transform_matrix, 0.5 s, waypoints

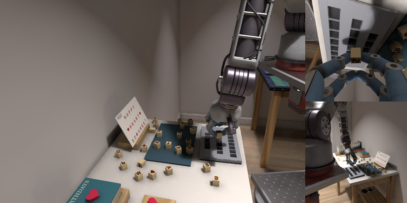R 572 205 85, 0 -50 -87, 100 -2 1, 13, tips 18 -15 147, 18 15 147, -18 7 144, -18 -6 144. Base. Camera 800 862 491, 0 -92 -40, -100 3 -6
matrix: 0.019 1.000 -0.004 0.572 0.867 -0.019 -0.497 0.205 -0.497 0.006 -0.868 0.085; gripper: 0.013; thumb: 0.018 -0.015 0.147; index: 0.018 0.015 0.147; middle: -0.018 0.007 0.144; ring: -0.018 -0.006 0.144
base: 0.000 0.000 0.000

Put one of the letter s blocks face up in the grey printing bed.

matrix: 0.207 0.971 -0.120 0.501 0.839 -0.240 -0.488 0.117 -0.503 0.000 -0.865 0.072; gripper: 0.001; thumb: 0.018 -0.007 0.144; index: 0.018 0.004 0.143; middle: -0.018 0.004 0.143; ring: -0.018 -0.004 0.143
